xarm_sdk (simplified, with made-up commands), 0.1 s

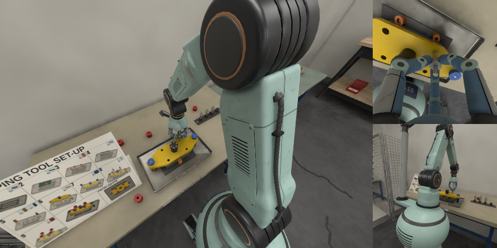R 383 -31 130, -1 -1 -100, -8 -100 1, 16, tips 0 -15 146, 15 8 146, -14 8 147. Base. Camera 35 166 694, 53 -37 -77, -57 -82 0
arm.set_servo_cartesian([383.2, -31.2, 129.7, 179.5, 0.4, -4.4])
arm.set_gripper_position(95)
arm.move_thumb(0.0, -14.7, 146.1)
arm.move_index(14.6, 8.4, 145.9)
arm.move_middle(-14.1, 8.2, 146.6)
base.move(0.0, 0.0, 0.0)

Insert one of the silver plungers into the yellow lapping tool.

arm.set_servo_cartesian([383.3, -31.3, 118.0, 179.5, 0.3, -4.4])
arm.set_gripper_position(6)
arm.move_thumb(0.0, -0.7, 138.9)
arm.move_index(-4.2, -0.9, 134.9)
arm.move_middle(4.5, -3.1, 135.1)
base.move(0.0, -0.1, 0.0)
